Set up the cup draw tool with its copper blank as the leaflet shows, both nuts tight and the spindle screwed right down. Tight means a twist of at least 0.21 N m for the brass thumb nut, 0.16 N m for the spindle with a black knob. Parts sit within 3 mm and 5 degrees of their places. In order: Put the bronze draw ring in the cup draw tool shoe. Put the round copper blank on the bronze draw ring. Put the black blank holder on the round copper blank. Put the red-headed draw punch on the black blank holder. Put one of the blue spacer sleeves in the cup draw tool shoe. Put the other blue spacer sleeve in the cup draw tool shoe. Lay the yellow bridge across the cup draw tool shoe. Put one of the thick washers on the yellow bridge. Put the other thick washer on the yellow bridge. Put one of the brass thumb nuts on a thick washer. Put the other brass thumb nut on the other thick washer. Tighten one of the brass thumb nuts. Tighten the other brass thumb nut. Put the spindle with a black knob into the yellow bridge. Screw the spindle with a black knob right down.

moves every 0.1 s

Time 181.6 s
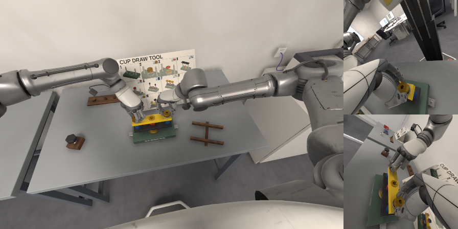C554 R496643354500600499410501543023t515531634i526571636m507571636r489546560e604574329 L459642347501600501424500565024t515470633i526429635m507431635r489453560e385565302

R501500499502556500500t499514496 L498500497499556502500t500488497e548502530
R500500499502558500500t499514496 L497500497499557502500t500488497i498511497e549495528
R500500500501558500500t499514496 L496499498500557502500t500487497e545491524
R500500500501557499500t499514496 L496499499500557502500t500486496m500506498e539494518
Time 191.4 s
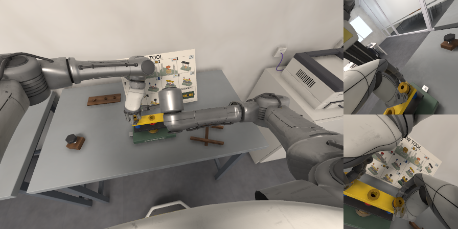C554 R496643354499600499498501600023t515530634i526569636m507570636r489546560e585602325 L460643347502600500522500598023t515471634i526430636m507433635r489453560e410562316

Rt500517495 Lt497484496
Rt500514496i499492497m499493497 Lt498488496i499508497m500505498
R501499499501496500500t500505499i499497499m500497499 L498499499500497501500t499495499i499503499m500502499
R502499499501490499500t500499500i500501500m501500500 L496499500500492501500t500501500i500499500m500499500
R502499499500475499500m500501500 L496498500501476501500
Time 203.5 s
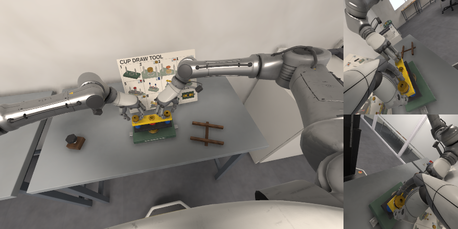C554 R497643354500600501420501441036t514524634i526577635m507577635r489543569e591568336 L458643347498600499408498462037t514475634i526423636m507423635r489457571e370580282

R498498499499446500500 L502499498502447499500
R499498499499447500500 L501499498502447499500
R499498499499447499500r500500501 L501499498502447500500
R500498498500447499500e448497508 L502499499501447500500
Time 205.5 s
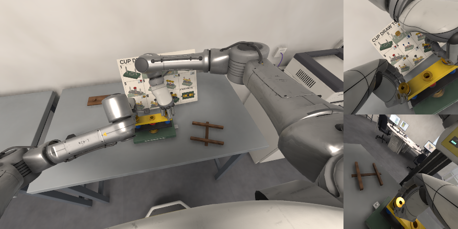C554 R497643354501600500543500410023t515530634i526568636m507571635r489543569e558569343 L459643347500600500519500402024t515472634i526431636m507434636r489457571e389612278

Rt503531488i498485494m499484493r500500497 L501499498t506455479i497525490m498521488
R501499498500508501500t503531488r500500497 L501499498500508500500t505460483i497522492m499517491r500500497
R501499498500527501500t503531488r500500497 L501499499500528500500t504465485i496521492m501511494r500500497
R501499499500545500500t503532487i497484494m500484493r500500497e529504498 L502499499500545500500t503465485i495522491m503509496r500500497e462466492
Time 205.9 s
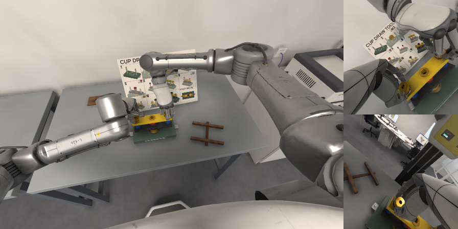C554 R497643354500600500519500402022t515531634i526568635m506571635r489544565e561570342 L458643347499600500493500400019t515469634i528430636m505438633r489457567e384609276

R501499499500553500500t503534486i497483494m500483493r500501497 L502499498500553499500t503467487i495521492m501509496r500500497
R501499499500554501500t504538483i496480492m499481491r500501497 L502499498499554499500t503464485i494524491m501512495r500499497
R501499499500553501500t505541480i496478491m499478490e547500491 L502499497499554499500t504461482i494527489m500515493r500499497
R501499500500553501500t504541480r500501498 L502499496499554499500t504459481i494528488m500516492r500499497
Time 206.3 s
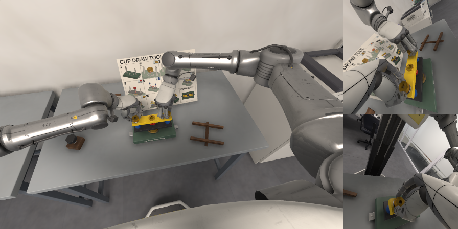C554 R497643354501600499445500417022t516532634i527568635m508571635r489545562e579570339 L458643347499600500425499434019t516468633i528429636m507436634r489456563e370589277

R501499500501553501500t504541480 L501500496499552499500t504460481r500499498
R502499500502552501500t504540481r500501499 L500500495499551499500t504460481i496529488e510459531
R502500500502550501500t504540481r499501499 L499499494499549500500t504460481r500498499e518479529
R502500500501547501500t504540481e531505485 L499499493498548500500t505460481i500528490m498518491e525493529
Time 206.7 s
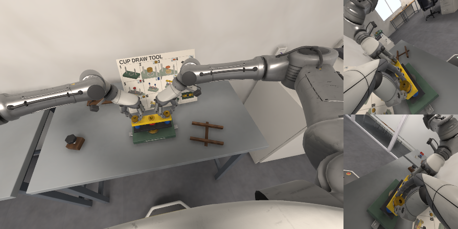C554 R496643353501600499403501475022t516533633i528569635m509572635r489546560e596567334 L458643348500600502400500499017t516466633i532428636m508438633r489454561e372572287

R501500500501546501500t504539481m497477489 L498499490497548501500t505461480i492527490e529500529
R501500500501547500500t504539481i494477490e520539479 L497499490498548501500t505461480i490526490e533502530
R501499500502548500500t504539481 L497499491498550501500t505462481e537503529
R501500500502552499500t505539481 L496499491498553502500t505462481e543501531
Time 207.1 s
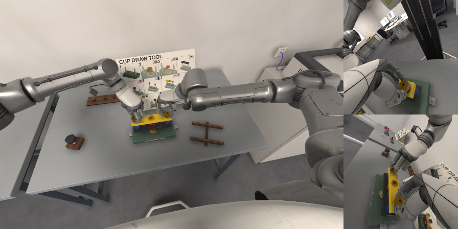C554 R496643353500600498409501542022t516533633i528569635m508572635r488546560e605581325 L459643348502600502423500564017t516465633i527427637m506439633r489453560e385572299

R500500501502554499500t505539481 L494499491499554502500t505462481i494529489e543497529
R501499501502554499500t505539481 L492499492499554502500t505462480i495529489e542495526
R501499501502555498500t505540481 L491499493499555502500t505461480e540495522
R501499502502555498500t505539481 L490498494500554503500t505461480e536487520
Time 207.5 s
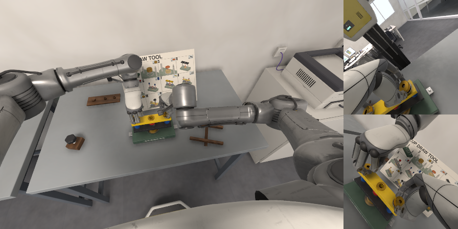C554 R495643353498600498456501590022t516532633i528569635m508571635r488546560e595601320 L460643347502600501480500598017t516467633i527428636m506440633r489453560e401571310

R501499501502541498500t505540481m498478490 L489498496500540503500t505460481e526483515
R502499501501520498500t505540481 L489498498500520503500t505460480
Rt505540481i495477491 Lt505460480
Rt505540481 Lt505460480
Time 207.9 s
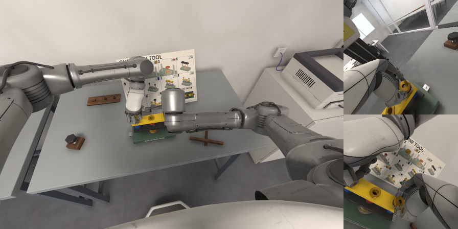C554 R495643354498600499491500600022t516532634i528568635m508571635r488546560e585609320 L460644347502600500517499599017t516467633i527428636m506441633r489453560e408567314

R498499499500500500500t505540480 L498499499500500500500t505460480
Rt505541480 Lt505460480
R499499499t505541480 Lt505460480
Rt505541480i494479491 Lt505461481
Rt506541480 Lt505461481
